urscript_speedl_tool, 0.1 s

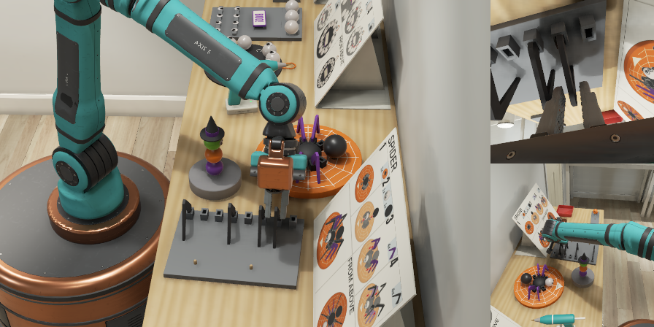R 33 1161 1201, -8 83 -55, 99 0 -14, 20. Camera 2042, -2 65 76, 100 3 0

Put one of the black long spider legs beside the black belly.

speedl(in_tool([0.005, -0.002, 0.004, -0.04, 0.01, -0.08]), a=5)
rq_move(255)
